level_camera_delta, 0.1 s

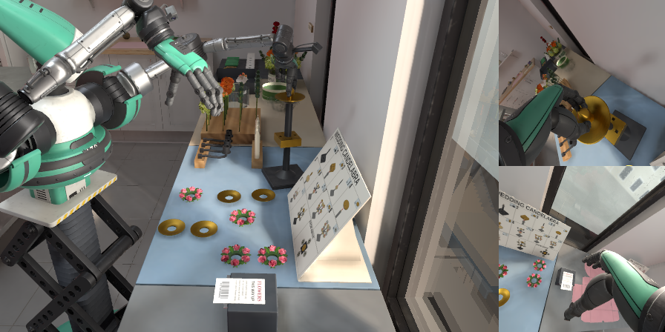R -118 273 808, -1 100 0, 94 1 -34, 96, tips 15 -12 123, 21 106 124, 4 106 125, -13 107 122, -28 104 102. L 141 399 1318, 1 100 3, -23 3 -97, 23, tips 15 -28 124, 24 -66 125, 6 -65 125, -10 -41 64, -21 -39 58. Base. Camera 743, 0 46 89, 100 -1 0

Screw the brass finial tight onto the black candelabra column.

R500500501 L500499502500547500485t502479493i498513496m500510496r500500497l501500498 B500500500
